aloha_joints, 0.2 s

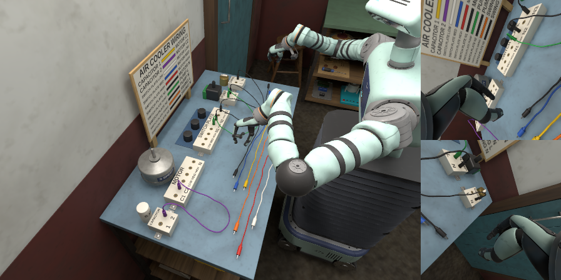R joints 30 60 -6 128 76 -125 72, 485 -361 902, 0 -37 -93, 100 0 0, 12, tips 13 22 105, 13 56 105, 6 36 62. L joints 73 69 -60 131 86 -123 109, 484 242 902, 0 38 -93, -100 0 0, 12, tips 13 -22 104, 13 -57 105, 5 -36 62. Torso joints 180. Base. Camera 355 848 1581, 26 -63 -74, -93 -36 -2
[1.273, 1.200, -1.052, 2.287, 1.498, -2.150, 1.911, 0.15, 0.013, -0.022, 0.104, 0.013, -0.057, 0.105, 0.005, -0.036, 0.062, 0.529, 1.041, -0.109, 2.229, 1.328, -2.183, 1.252, 0.14, 0.013, 0.022, 0.105, 0.013, 0.056, 0.105, 0.006, 0.036, 0.062, 0.180, 0.000, 0.000, 0.000]

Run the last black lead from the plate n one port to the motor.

[1.265, 1.207, -1.047, 2.288, 1.490, -2.138, 1.900, 0.16, 0.013, -0.021, 0.104, 0.013, -0.057, 0.106, 0.005, -0.036, 0.062, 0.538, 1.041, -0.118, 2.232, 1.334, -2.196, 1.265, 0.15, 0.013, 0.022, 0.105, 0.014, 0.057, 0.105, 0.006, 0.036, 0.062, 0.180, 0.000, 0.006, 0.000]
